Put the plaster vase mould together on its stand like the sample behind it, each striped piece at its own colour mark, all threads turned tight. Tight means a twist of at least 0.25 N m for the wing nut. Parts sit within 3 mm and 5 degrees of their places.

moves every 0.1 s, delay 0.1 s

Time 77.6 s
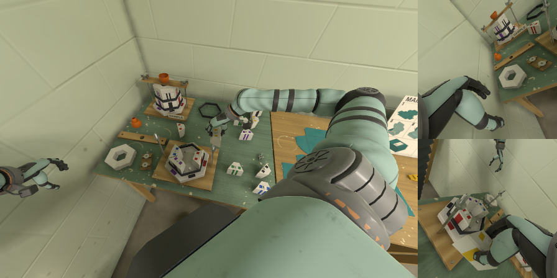C554 R512619341500600500400500494031t513516604i517559605m504560605e601556314 L384613289500600500521500402050t513492605i517429606m504429605e380585194 E467550

R467494491501465500500
R466495491500466500500
R467498491500469500500
R471501492500475500500
R481507494500484500500
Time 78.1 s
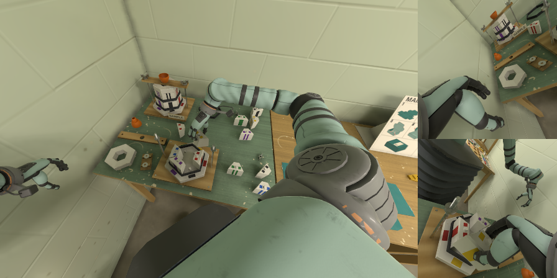C554 R494618337500600500424500435031t513516604i517559605m504560605e579569327 L384613289500600500521500402050t513492605i517429606m504429605e380585194 E467550

R492511496501492500500
R498507498501496501500
R501502499
R501500499500500500500
R500499499
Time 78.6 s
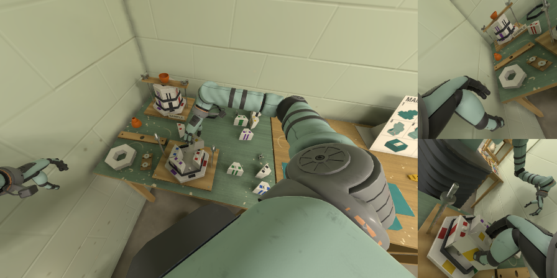C554 R490622336500600500432500426031t513516604i517559605m504560605e571573329 L384613289500600500521500402050t513492605i517429606m504429605e380585194 E467550

hold
hold
R500508499500500501500
R499518499501499502500
R499521499
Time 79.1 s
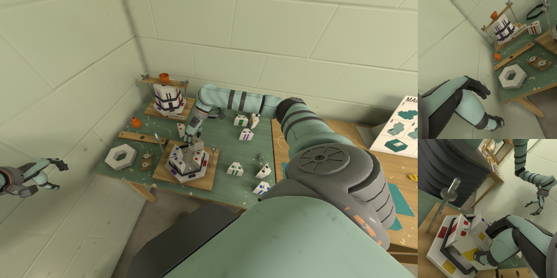C554 R489625336499600500433499426031t513516604i517559605m504560605e571574328 L384613289500600500521500402050t513492605i517429606m504429605e380585194 E467550

R500518498500500501500
R501514498
R501510498
R501508498
R501508499
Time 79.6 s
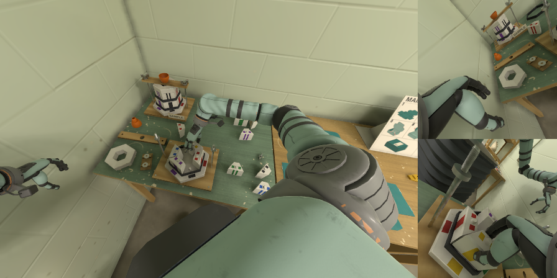C554 R489634335498600500433499426031t513516604i517559605m504560605e569580326 L384613289500600500521500402050t513492605i517429606m504429605e380585194 E467550

R501508499
R501507499t503525493i500485496m500490496
R500503499
R500500499
hold
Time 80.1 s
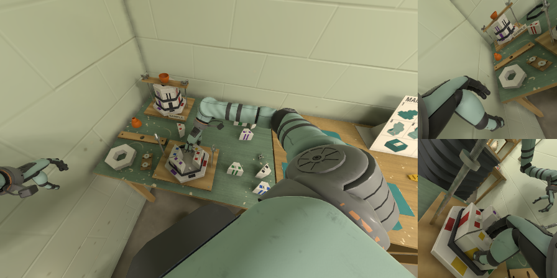C554 R489638335498600500433499426030t514516605i518559605m504559605e569583325 L384613289500600500521500402050t513492605i517429606m504429605e380585194 E467550

hold
Rt501513498i500492499m500495499
R501499500t499500500i500499500m500499500
Rt500499500i500501500m500501500
R501497500t500499500i500501500m500502500
R500485499500501500500t500499500i500502500m500502500
R501471500501504501500t500498500i500503500m500502500
R509460506502510501500t500493500i500508500m500508500
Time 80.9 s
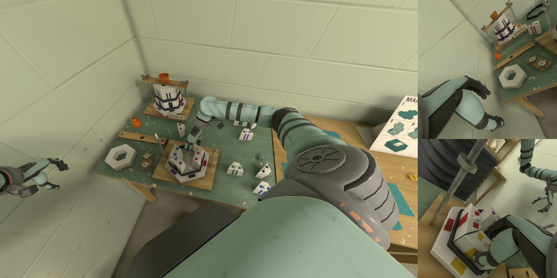C554 R489636335498600500432499426035t514513605i518561606m504562605e569581326 L384613289500600500521500402050t513492605i517429606m504429605e380585194 E467550

R518455513502516502500t499491500i500511500m500511500
R530466523502520502500t499494500
R541482532502523502500
R546495537503525502500
R546503539504527502500
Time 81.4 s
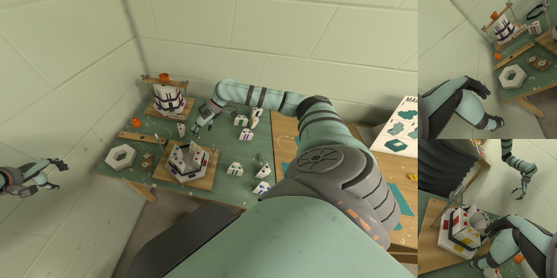C554 R501618346496600506413499451054t513505605i518573606m504572605e586568323 L384613289500600500521500402050t513492605i517429606m504429605e380585194 E467550

R546506539505529501500
R546506537505529500500
R545506537506530500500
R545507538506531499500
R545507538506531499500
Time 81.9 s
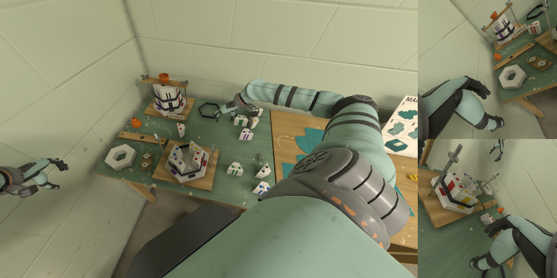C554 R527621367500599516400499504055t513505605i518573606m504573605e601560313 L384613289500600500521500402050t513492605i517429606m504429605e380585194 E467550

R545507538505531498500
R545507538505531497500
R544507538505530497500
R544506539505529497500
R544507539504527496500
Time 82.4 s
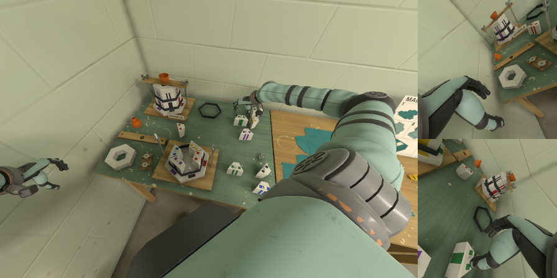C554 R550625387513597521416500554055t513505605i518573606m504573605e604557311 L384613289500600500521500402050t513492605i517429606m504429605e380585194 E467550

R544507539503525496500
R543508537503523496500
R538508533502519497500
R530508527502514497500
R521510518501509497500
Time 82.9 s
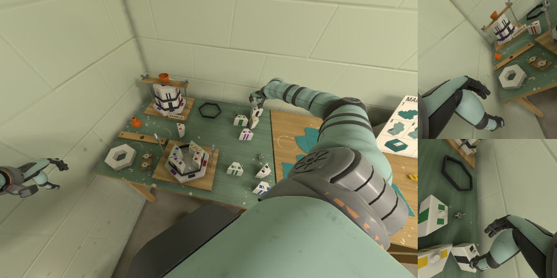C554 R575630408527595516450500587055t513505605i518573606m504573605e597565316 L384613289500600500521500402050t513492605i517429606m504429605e380585194 E467550

R513511511501505498500
R505507505
hold
hold
R500498498500500500500
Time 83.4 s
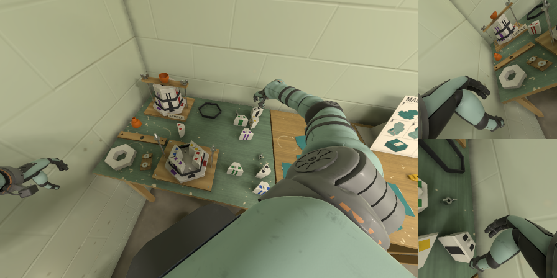C554 R584635415531594514461500592055t513505605i518573606m504573605e590570320 L384613289500600500521500402050t513492605i517429606m504429605e380585194 E467550

hold
hold
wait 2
R499498499
R499498498
hold
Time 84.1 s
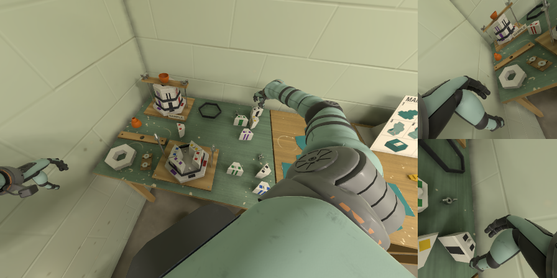C554 R584635416531594514461500592055t513505605i518573606m504573605e590570320 L384613289500600500521500402050t513492605i517429606m504429605e380585194 E467550

hold
hold
R499505499
R499513499500499500500
R499514499
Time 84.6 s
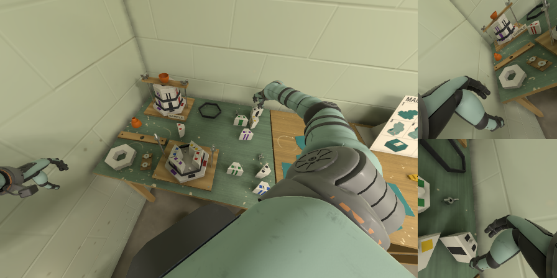C554 R584636415531594513461500592055t513505605i518573606m504573605e590571320 L384613289500600500521500402050t513492605i517429606m504429605e380585194 E467550

R499511499
R499505499
hold
R500498498
hold
Rt500502500i500498500m500497500
R500502499t500504500i500496500m500495500
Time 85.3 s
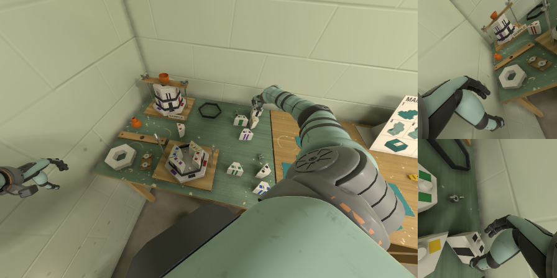C554 R584642415531594514460500592055t513505605i518573606m504573605e587575320 L384613289500600500521500402050t513492605i517429606m504429605e380585194 E467550

R500506499i500496500m500495500
R499509499t500504500i500496500m500495500
R499510499t500504500i500495500m500495500
R500508499t500504500i500495500m500495500
R500505499t500504500i500495500m500495500
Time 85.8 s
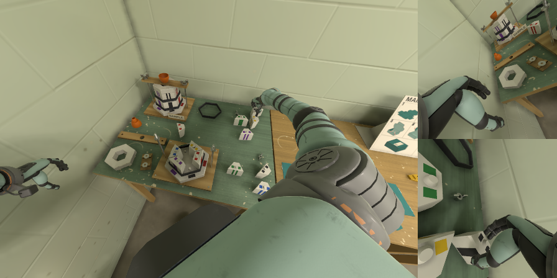C554 R583646416531594514460500592044t513510605i518567606m504566605e584577321 L384613289500600500521500402050t513492605i517429606m504429605e380585194 E467550

R500502498t500504500i500494500m500495500
Rt500504500i500494500m500495500
Rt500505500i500499500m500500499
Rt500505499i499497499m500499499
Rt501514497i499491498m500496499
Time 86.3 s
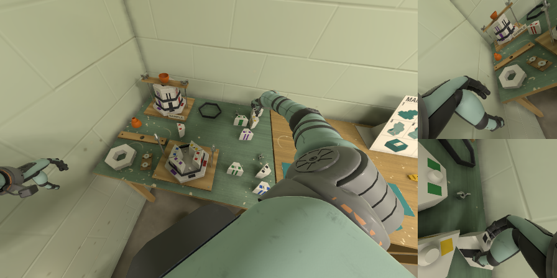C554 R584648416531594514460500592034t513514605i518561606m504560605e582579321 L384613289500600500521500402050t513492605i517429606m504429605e380585194 E467550

Rt501522494i499485496m500492498
Rt502524493i500483495m500491497
R500495499t502524493i500483495m500490497
R500483499
R498468498i499483495
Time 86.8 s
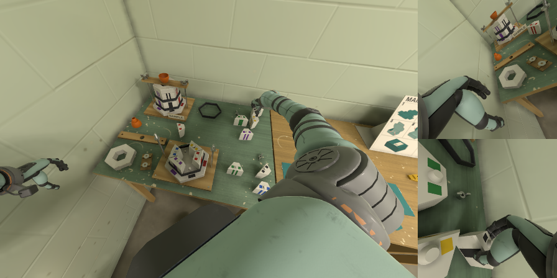C554 R584648416531594514460500592031t513517604i518560605m503560605e582578321 L384613289500600500521500402050t513492605i517429606m504429605e380585194 E467550

R490454492
R480448484500501500500
R466457474e524467492
R454471467500501500500
R449483464
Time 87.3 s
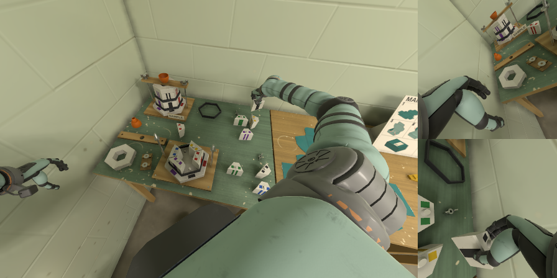C554 R575627410532594514461500592030t513516604i518560605m503559605e596563317 L384613289500600500521500402050t513492605i517429606m504429605e380585194 E467550

R447490463499501500500
R447493463499502501500
R447494462
R447494461500501500500
R448494460500502500500
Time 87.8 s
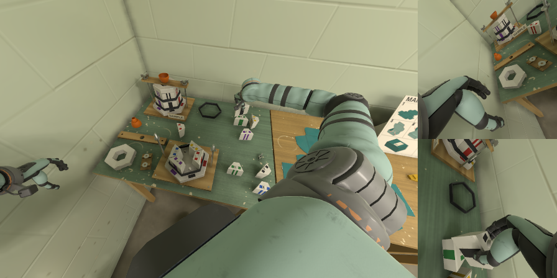C554 R546622390532594513463500593030t513516604i518560605m503559605e597562317 L384613289500600500521500402050t513492605i517429606m504429605e380585194 E467550

R450494457
R453493455499501500500
R456494452499501500500
R459494449499501500500
R462494446500502500500e468519509
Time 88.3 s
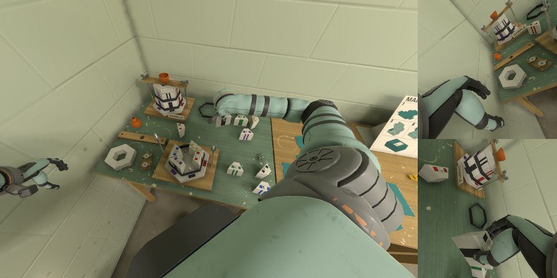C554 R520619367532594512466500594030t513516604i518560605m503559605e586572322 L384613289500600500521500402050t513492605i517429606m504429605e380585194 E467550

R464494445e464519509
R466494444499501500500t501524493e459519508
R465494444e452507513
R464494444499501500500e441477523
R465496445e430451527
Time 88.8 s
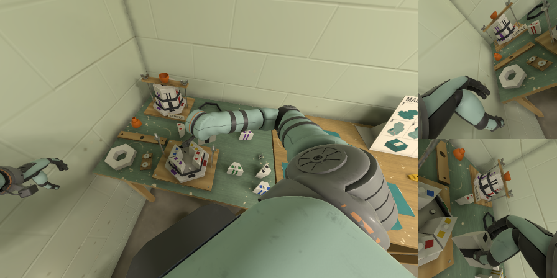C554 R500617338532594511468499595030t513516604i518560605m503559605e566580327 L384613289500600500521500402050t513492605i517429606m504429605e380585194 E467550

R471500451e428446518
R478504460499501499500e436458505
R486509474e456478498
R494512486499501500500e477494496
R499509494e490499498
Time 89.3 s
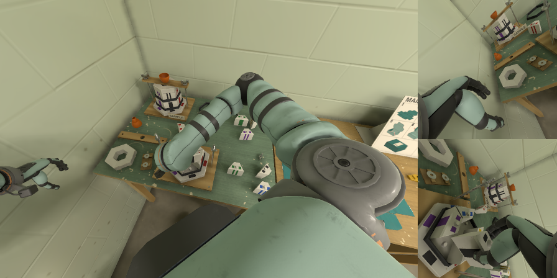C554 R486619315533594511469499595030t513516604i518560605m503559605e533558335 L384613289500600500521500402050t513492605i517429606m504429605e381585195 E467550

R501503498e495498499
R501500499
hold
hold
hold
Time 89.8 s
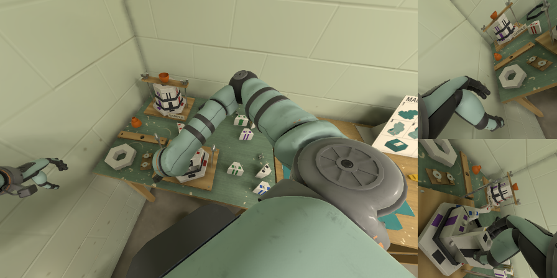C554 R484622313533594510470500595030t513516604i518560605m503559605e529557334 L384612289500600500521500402050t513492605i517429606m504429605e380585194 E467550

hold
hold
R502499500
R503499500
hold
hold
